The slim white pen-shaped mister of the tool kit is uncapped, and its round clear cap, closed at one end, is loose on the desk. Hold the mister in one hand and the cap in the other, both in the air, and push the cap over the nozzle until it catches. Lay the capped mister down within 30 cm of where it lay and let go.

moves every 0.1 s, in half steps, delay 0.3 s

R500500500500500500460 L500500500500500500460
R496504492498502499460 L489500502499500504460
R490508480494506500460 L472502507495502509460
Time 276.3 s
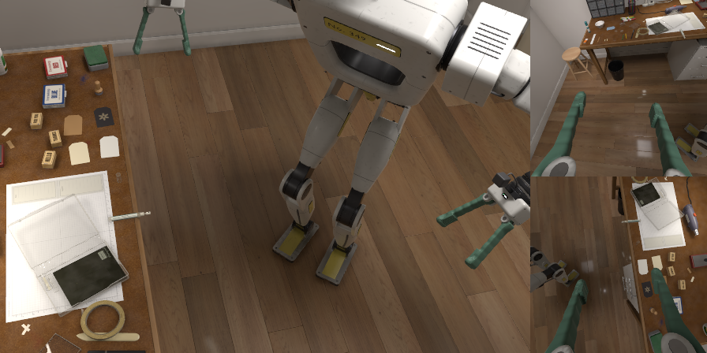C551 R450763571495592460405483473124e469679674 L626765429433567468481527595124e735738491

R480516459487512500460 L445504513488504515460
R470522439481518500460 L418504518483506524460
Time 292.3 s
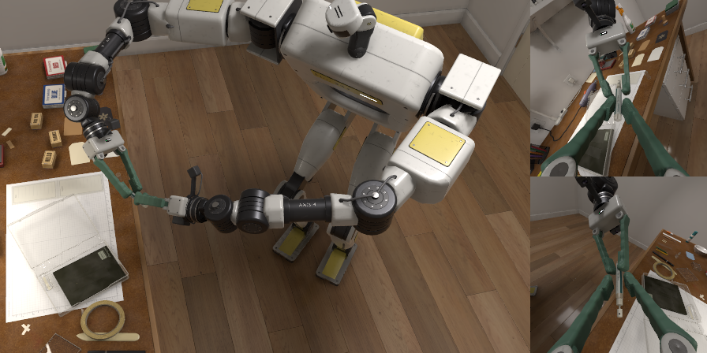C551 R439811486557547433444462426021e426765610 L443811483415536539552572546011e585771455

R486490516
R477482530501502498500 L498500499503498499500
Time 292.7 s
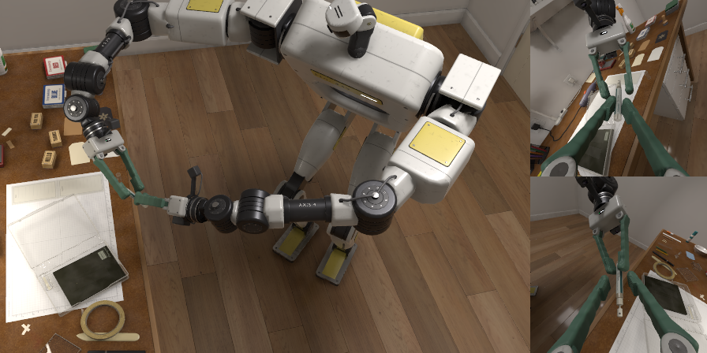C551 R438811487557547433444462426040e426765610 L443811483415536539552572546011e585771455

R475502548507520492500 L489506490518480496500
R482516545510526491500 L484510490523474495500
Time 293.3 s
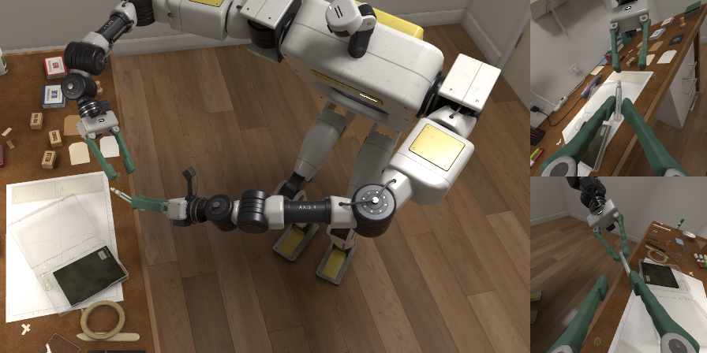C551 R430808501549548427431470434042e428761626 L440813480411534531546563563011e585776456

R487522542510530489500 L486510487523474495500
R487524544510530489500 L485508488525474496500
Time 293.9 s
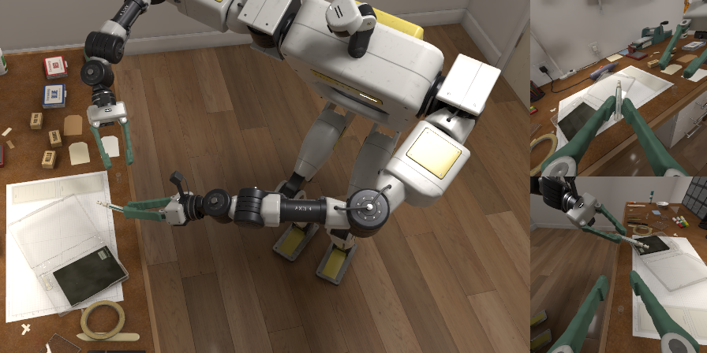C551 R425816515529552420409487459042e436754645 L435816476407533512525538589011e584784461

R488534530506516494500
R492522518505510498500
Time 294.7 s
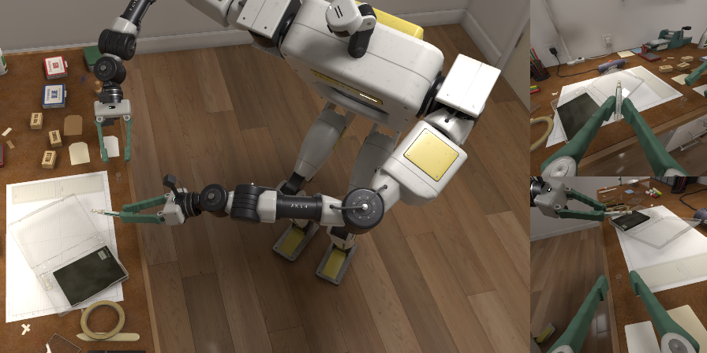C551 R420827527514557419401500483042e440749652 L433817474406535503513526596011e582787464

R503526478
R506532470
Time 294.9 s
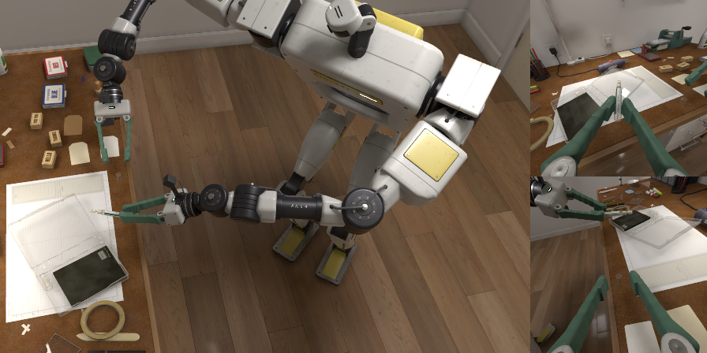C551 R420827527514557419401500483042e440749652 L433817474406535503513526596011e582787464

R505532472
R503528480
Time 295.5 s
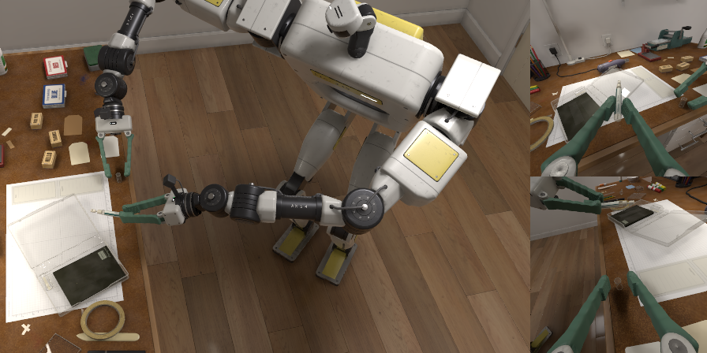C551 R421836519514557419402500483034e436755646 L433817474406535503513526596011e582787464

R500500500502500501466
hold
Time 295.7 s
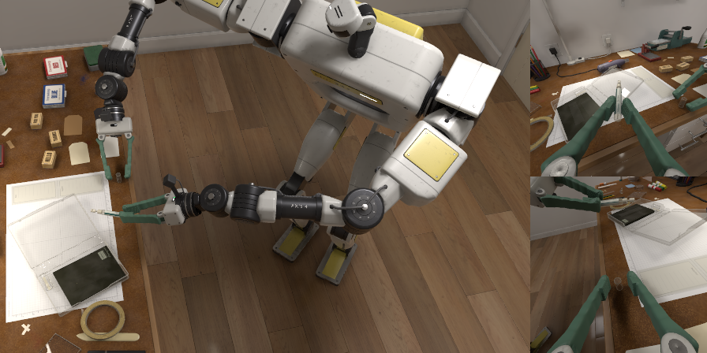C551 R421837519514557419402500483034e436756645 L433817474406535503513526596011e582787464

hold
hold
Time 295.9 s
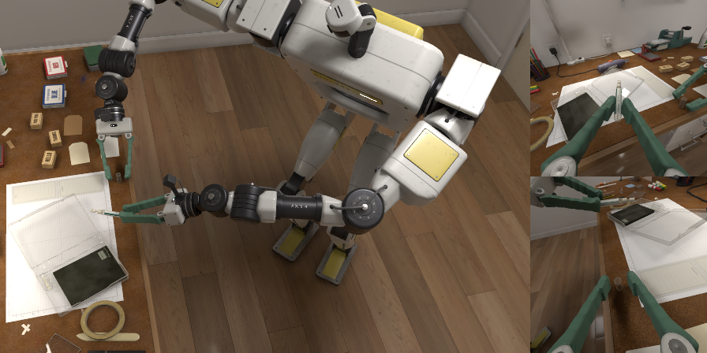C551 R421837519514557419401500483034e436756645 L433817474406535503513526596011e582787464

hold
hold
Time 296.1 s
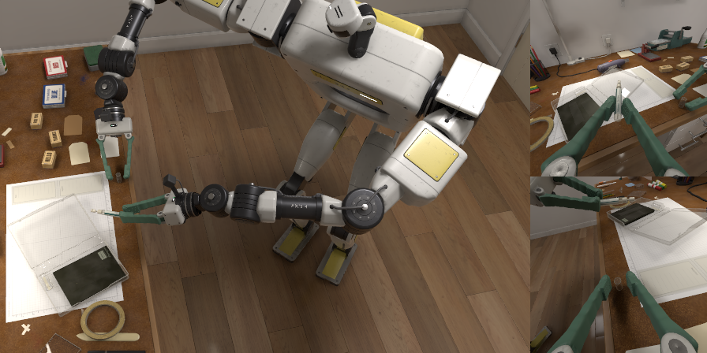C551 R421837519514558420401500483024e436756645 L433817474406535503513526596011e582787464

hold
hold
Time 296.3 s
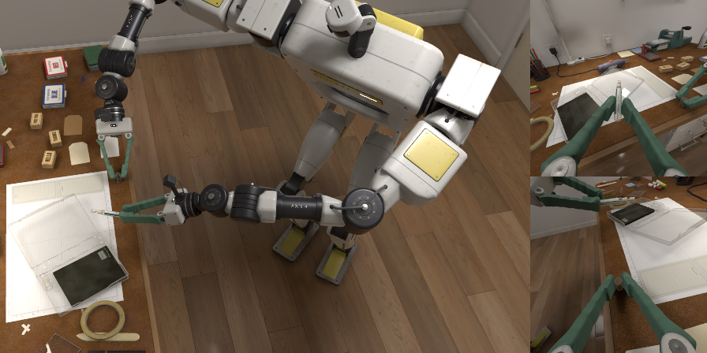C551 R421837519514558419401500483012e436756645 L433817474406535503513526596011e582787464

R500486500499502496500
R500470500500502494500
R500452500503504491500
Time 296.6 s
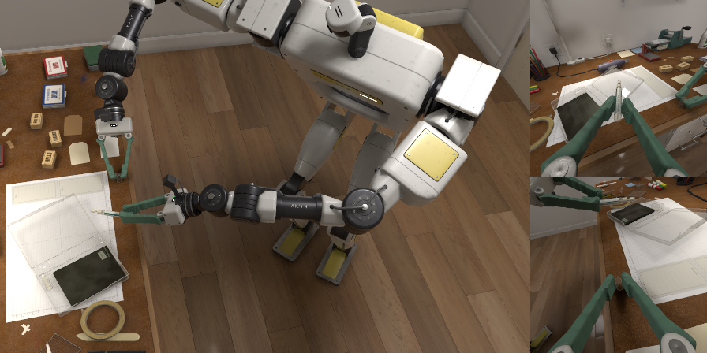C551 R421837519514558420401500483012e436756645 L433817474406535503513526596011e582787464

R499440497505506485500
R494448487507508479500
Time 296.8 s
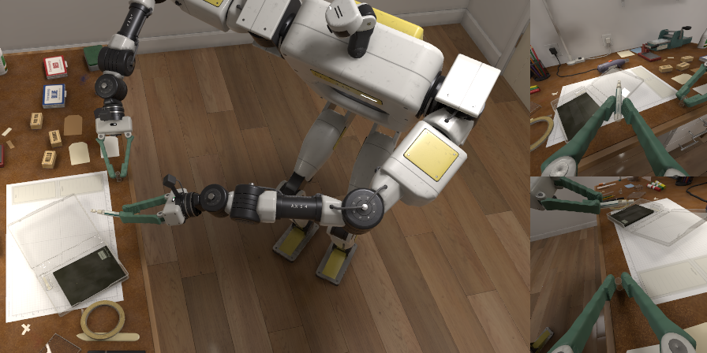C551 R421835519514557419401502484012e436756645 L433817474406535503513526596011e582787464

R489468477509510474500
R483484469511512470500
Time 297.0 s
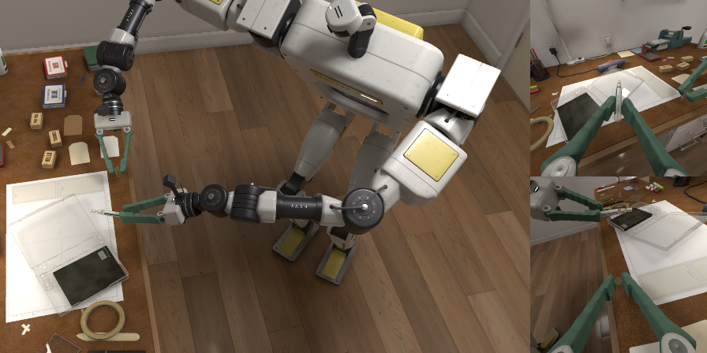C551 R421829519515558420401506486012e436754646 L433817474406535503513526596011e582787464

R481492464511514468500
R482494462509514467500
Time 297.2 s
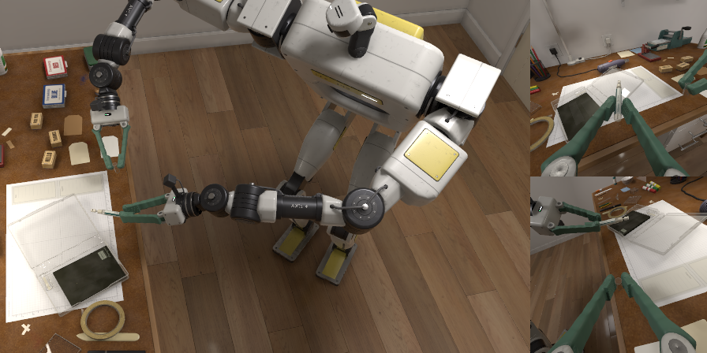C551 R420824517517559421402515490012e436754646 L433817474406535503513526596011e582787464

R481494464509514469500
R481494464511514470500
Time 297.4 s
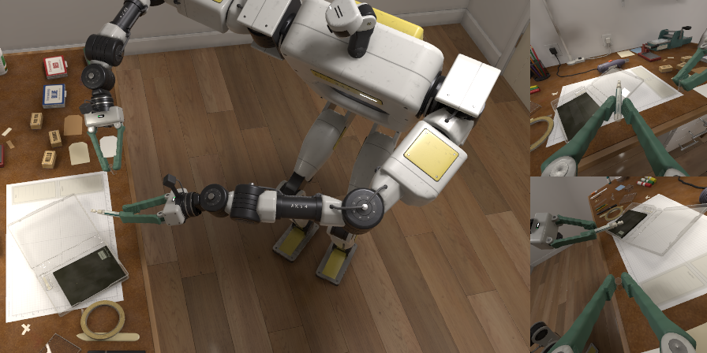C551 R419823514520560422403524494012e434756642 L433817474406535503513526596011e582787464

R481496464511514468500e484512448
R482496462511514468500
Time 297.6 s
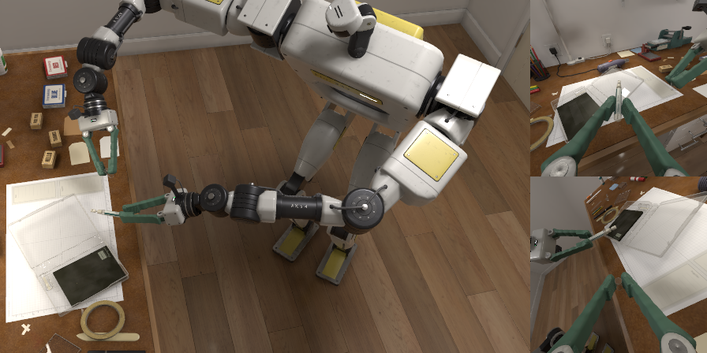C551 R416822509525560424408540501012e432759637 L433817474406535503513526596011e582787464

R479492463511516470500
R481494464511516470500
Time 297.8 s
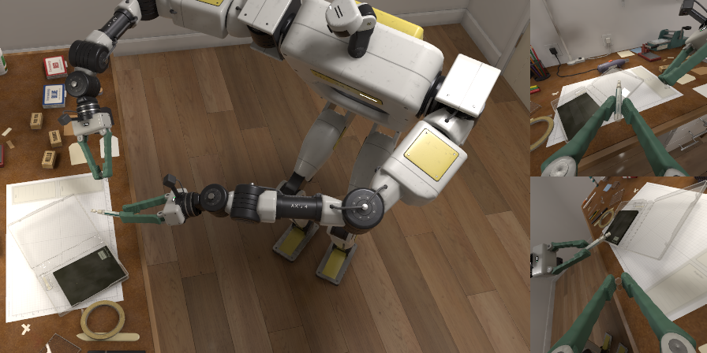C551 R414822505528559425414551508012e430762631 L433817474406535503513526596011e582787464

R481494464511514470500
R482496462511514468500
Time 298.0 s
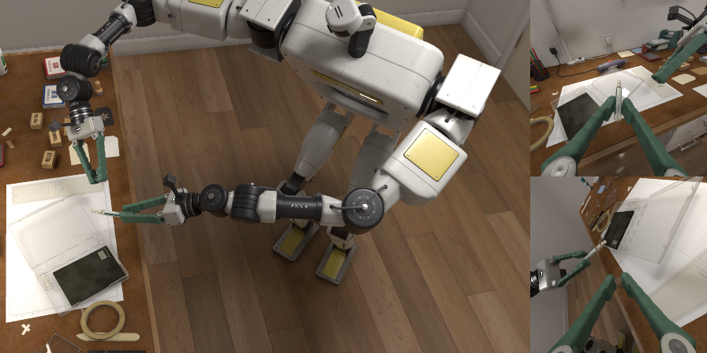C551 R413821502531559425420558513012e428762625 L433817474406535503513526596011e582787464

R482494462511514468500
R481494464511514470500
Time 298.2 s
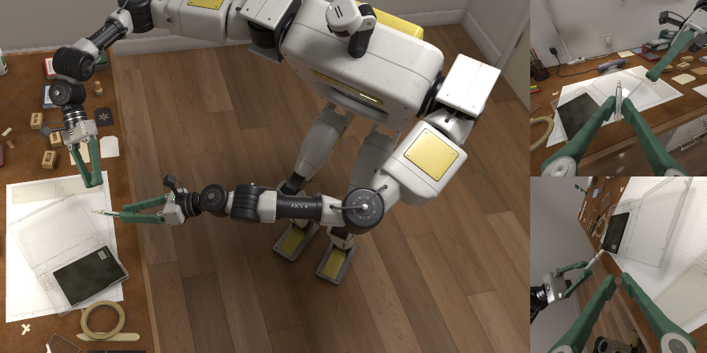C551 R410820497534558426431569522012e427764619 L433817474406535503513526596011e582787464

R481494464509514469500
R482494462509514467500
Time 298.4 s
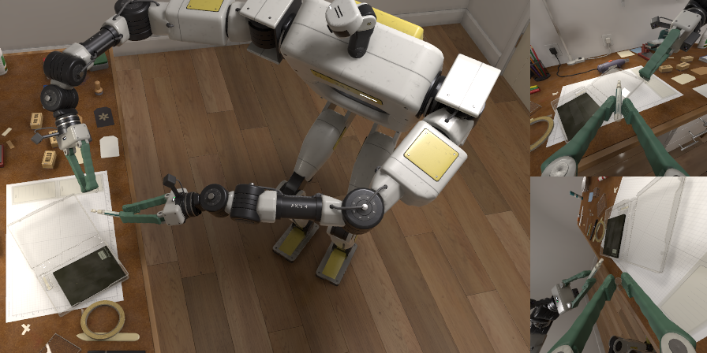C551 R408820493538557427441576529012e426765611 L433817474406535503513526596011e582787464

R482494462511514468500
R482494462511514468500
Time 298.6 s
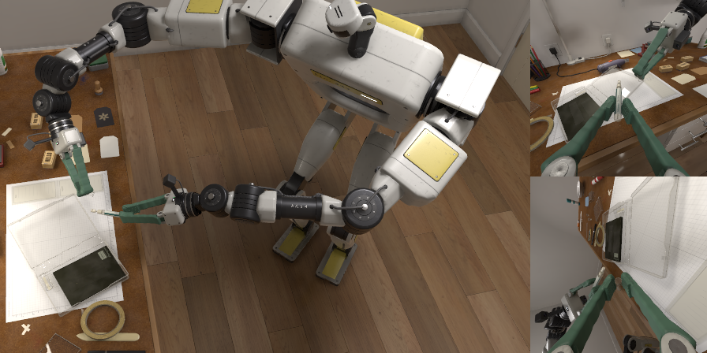C551 R406819489540555427453581534012e425766604 L433817474406535503513526596011e582787464

R483496464511514470500
R496498469510514472500
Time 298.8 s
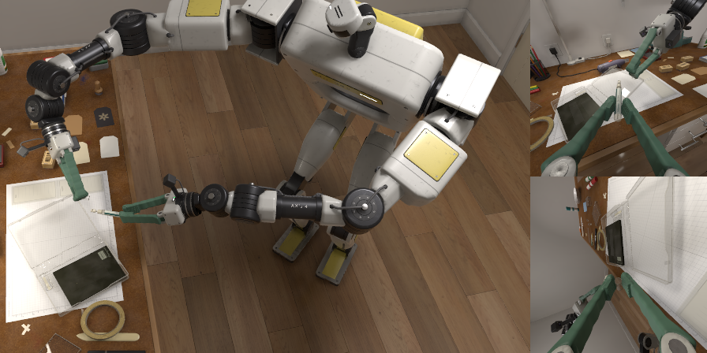C551 R404818484544552427466585540012e425766595 L433817474406535503513526596011e582787464

R509500474510514472500
R516506484508510477500
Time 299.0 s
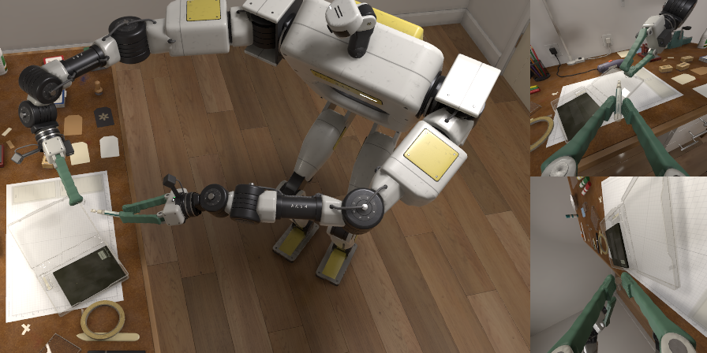C551 R402818480546549426479587545012e426764584 L433817474406535503513526596011e582787464

R519506494505506487500
R513504498
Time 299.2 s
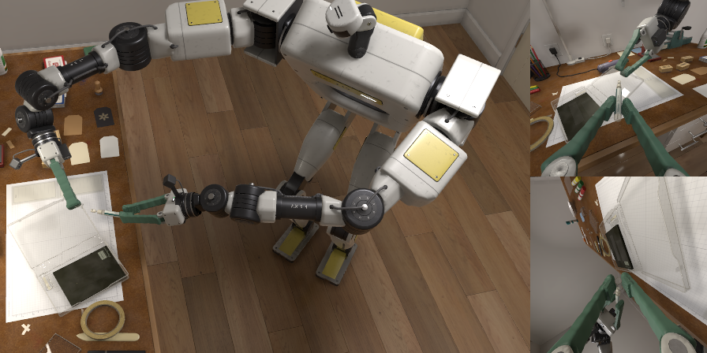C551 R402817477547547426491587549012e428763576 L433817474406535503513526596011e582787464

R504500501499500497500
hold
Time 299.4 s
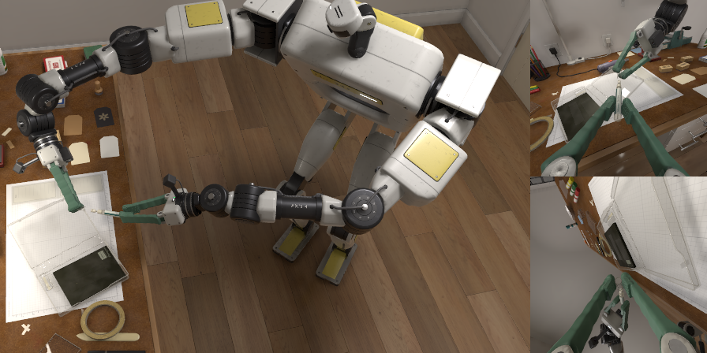C551 R404818475549546425499585552012e429764574 L433817474406535503513526596011e582787464

R500500500
hold
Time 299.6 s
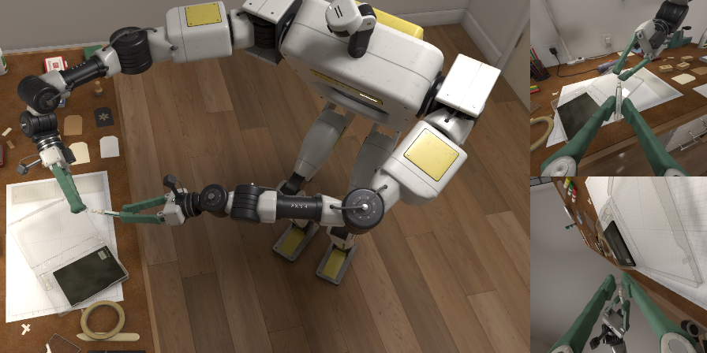C551 R405818475549545425501585552012e429766575 L433817474406535503513526596011e582787464

R503500499
R505500498
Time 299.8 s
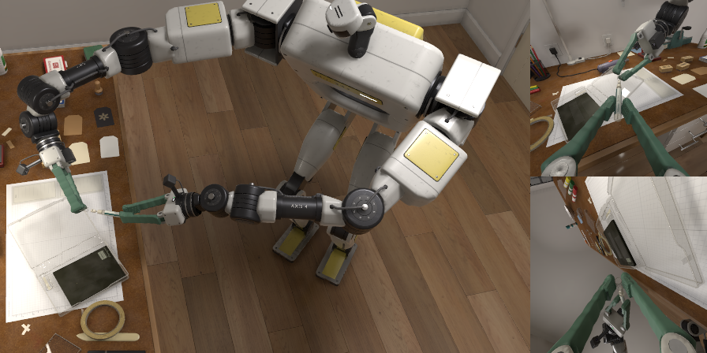C551 R405818475549545425501586552012e429766575 L433817474406535503513526596011e582787464

R509502499500498500500
R513502498
R518502498e493514525
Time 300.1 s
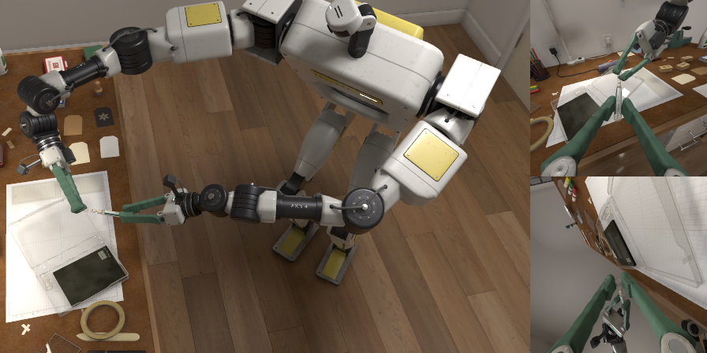C551 R405818475549545425501586552012e429766575 L433817474406535503513526596011e582787464

R518500498501500498500e495514532
R513498498
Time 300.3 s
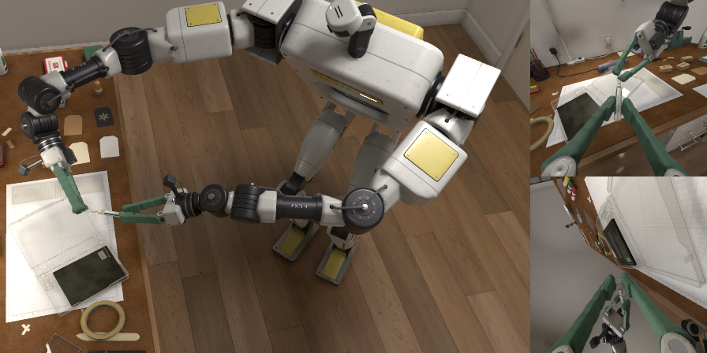C551 R406818475549545425501586552012e429767576 L433817474406535503513526596011e582787464

R509500499
R504498499
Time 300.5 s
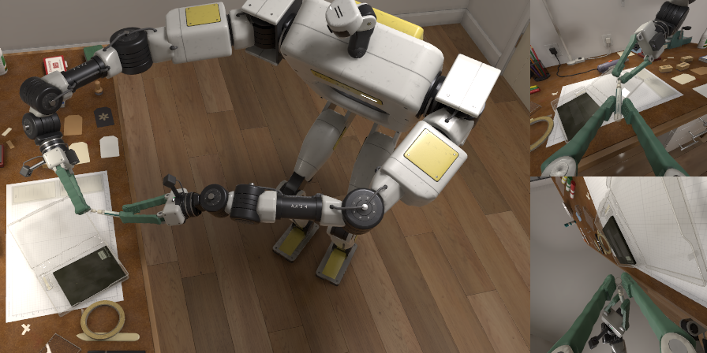C551 R408819475550545426500585552012e428768578 L433817474406535503513526596011e582787464

hold
hold
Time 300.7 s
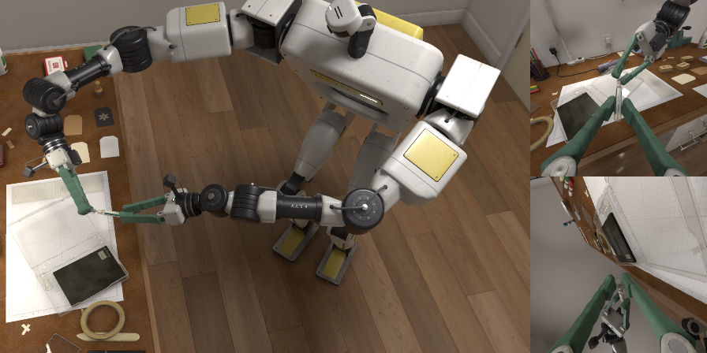C551 R410819475550545426501585552012e428769581 L433817474406535503513526596011e582787464

hold
R504502501
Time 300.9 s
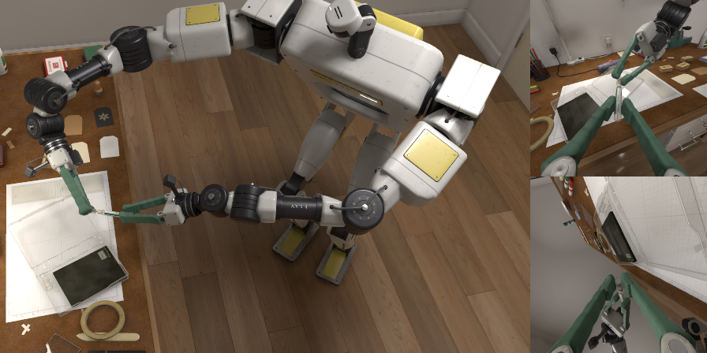C551 R410819475550545426501585552012e428770582 L433817474406535503513526596011e582787464

R506502500
R504500499
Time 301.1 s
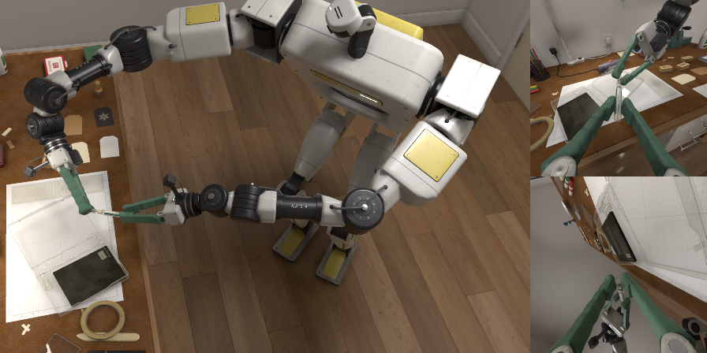C551 R410818475550545426501585552012e428770582 L433817474406535503513526596011e582787464

R504500499
R511500500
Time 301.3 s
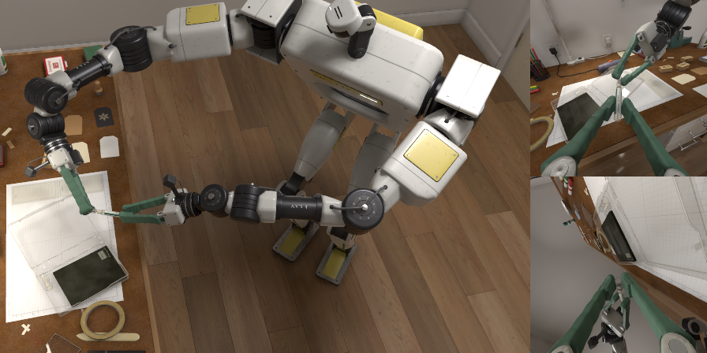C551 R411819475550545426501585552012e428770582 L433817474406535503513526596011e582787464

R513500498
R515502499
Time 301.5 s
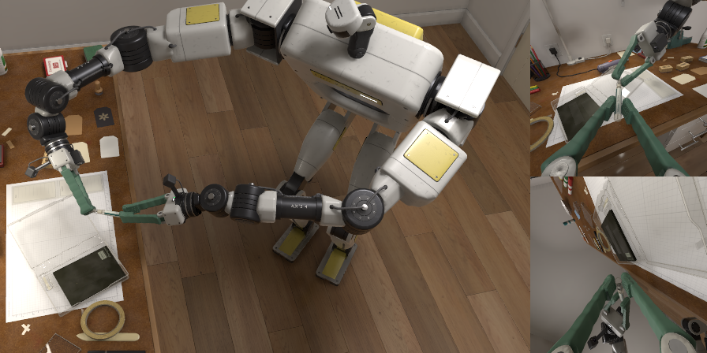C551 R411819475550545426501585552012e428771583 L433817474406535503513526596011e582787464

R515500499
R515500499
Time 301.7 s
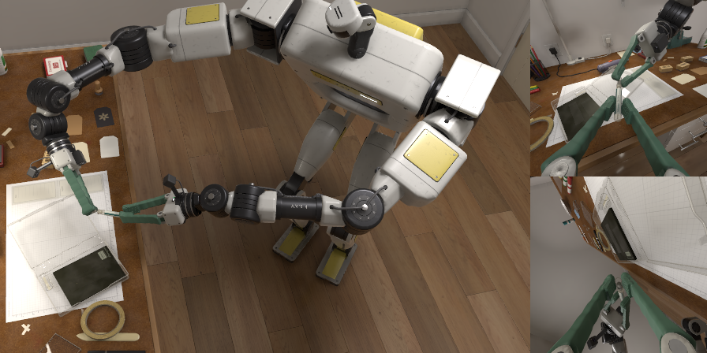C551 R413819475550545426501585552012e427771584 L433817474406535503513526596011e582787464

R518500498
R518500496
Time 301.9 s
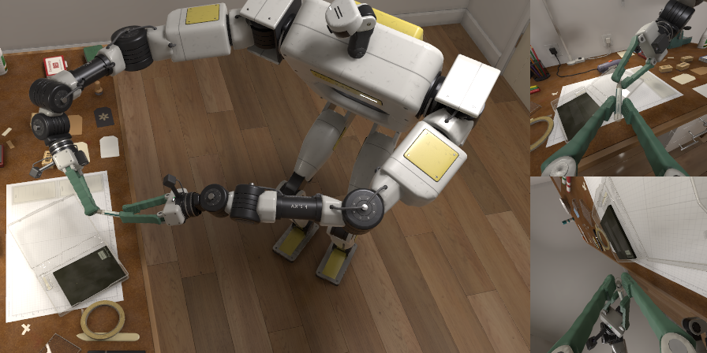C551 R414819474550545426501585552012e427773586 L433817474406535503513526596011e582787464

R518502498
L491498501
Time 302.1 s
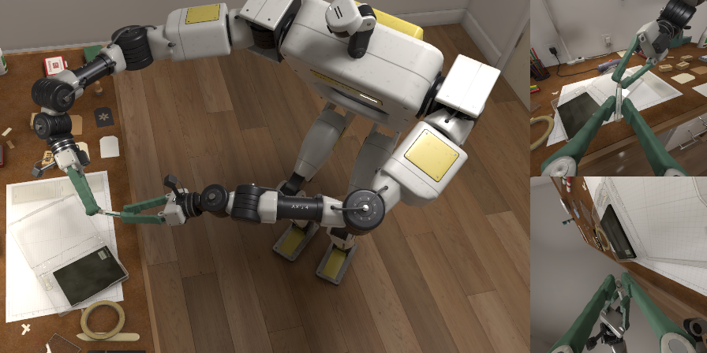C551 R415819474549545425501585552012e427774588 L434818474407535503514526596011e582787463

hold
hold
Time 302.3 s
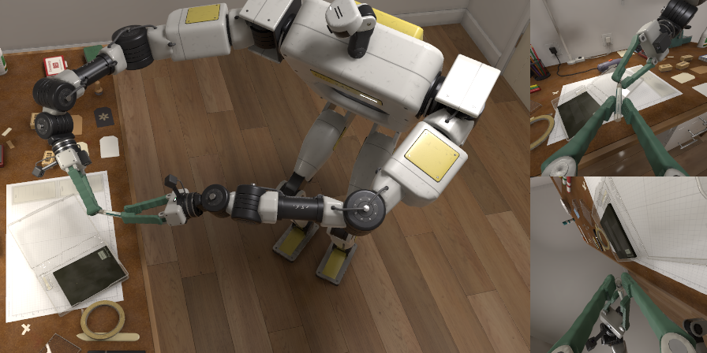C551 R415819474549545425501585552012e427774589 L434818474407536503513526596011e583787463

R512502496
R508502496
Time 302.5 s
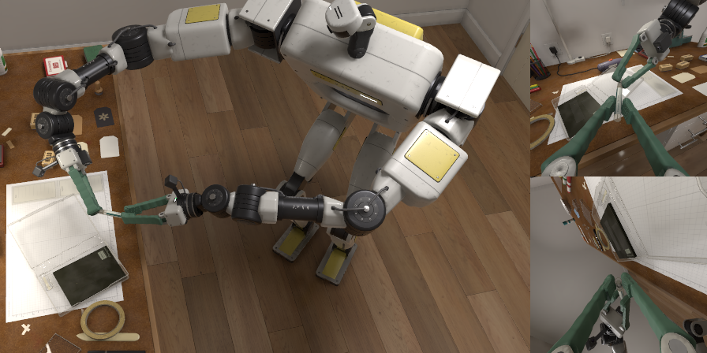C551 R416819475549545425501585552012e427774590 L434818474407536503513526596011e583787463

R503502499
R496500499
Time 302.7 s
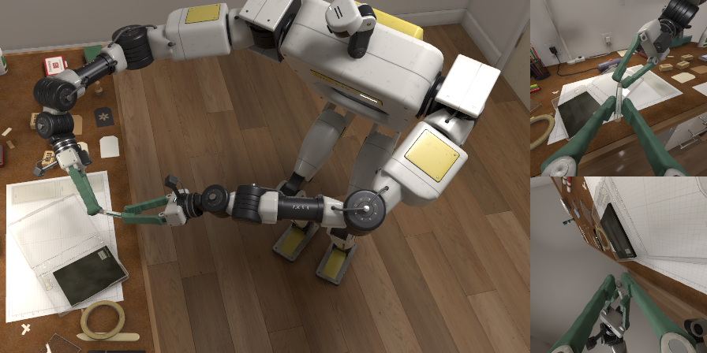C551 R416819475549545425501585552012e427774590 L434818474407536503513526596011e583787463

R494500498
R496502499
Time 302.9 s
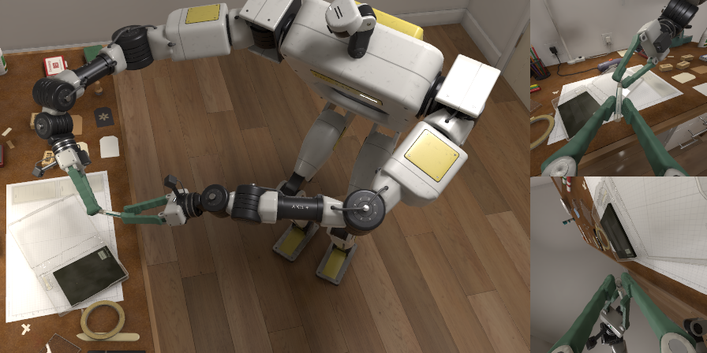C551 R415819475549545425501585552012e427774589 L434818474407536503513526596011e583787463

hold
R497500501
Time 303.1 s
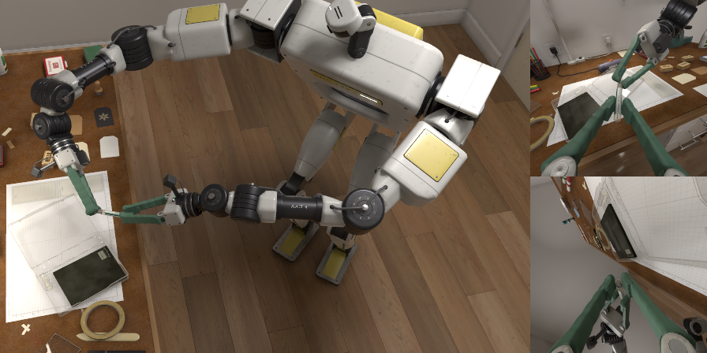C551 R414818475550544426501585552012e427773587 L433817474407535503513526596011e582787464

R498500499
hold
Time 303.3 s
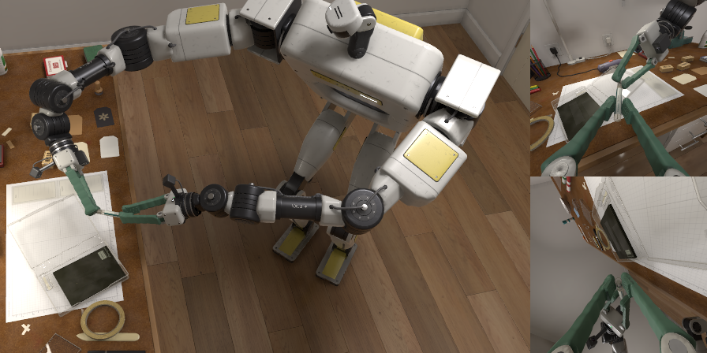C551 R414819474550544426502585552012e427773586 L433818474406535503513526596011e582787464

R498502499499500502520
hold
hold
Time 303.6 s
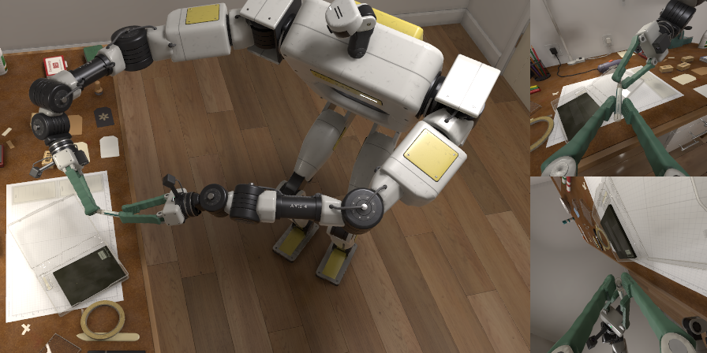C551 R414819474550544426501585552012e427773586 L433817474406535503513526596011e582787464

hold
hold
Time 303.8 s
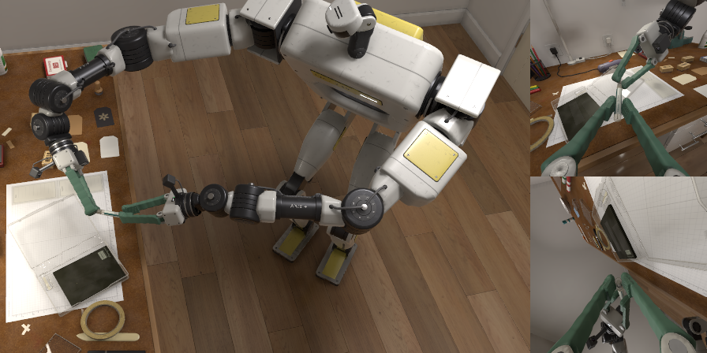C551 R414819474550544426501585552012e427773586 L433817474406535503513526596011e582787464

hold
R499498502500500500518
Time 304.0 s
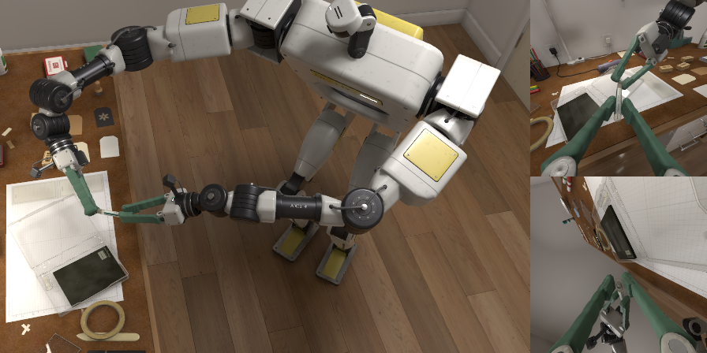C551 R414819474550544426501586552020e427773586 L433817474406535503513526596011e582787464

R494492513
R485484524
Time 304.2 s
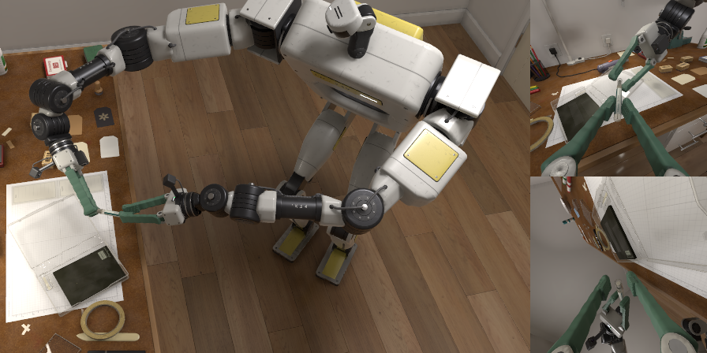C551 R414819474550545426501586552032e427773586 L433817474406535503513526596011e582787464

R472474543 L500506506505500498500
R461466558 L497514514510500495500
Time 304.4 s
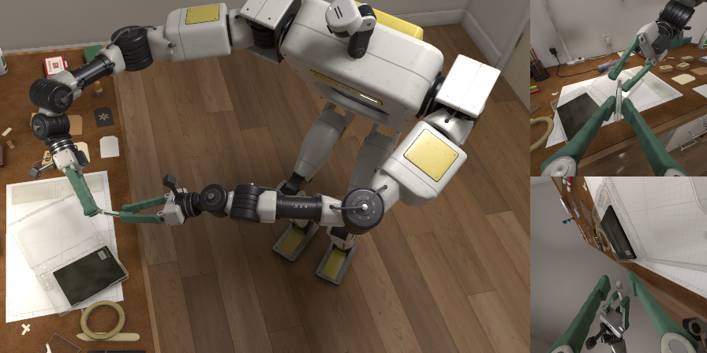C551 R414819475550545426501585552039e427773586 L433817474406535503513526596011e582787464

R456460565e493452521 L495524526515502493500
R459462562e493448521 L494534534523504489500
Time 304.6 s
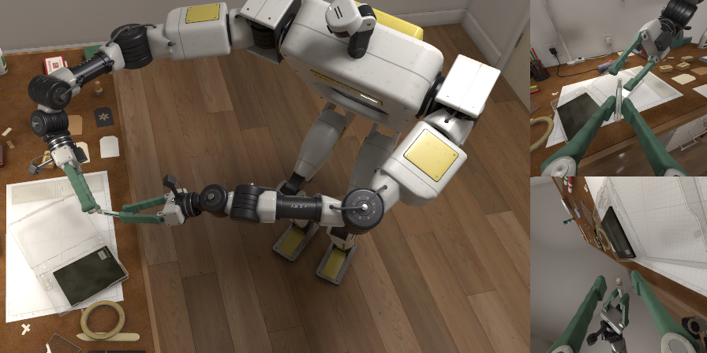C551 R412817477550545426501586552050e427771588 L433817474406535503513526596011e582787464

R470472549e496460518 L494540534525504490500
R481482531e498474506 L495544532523504489500
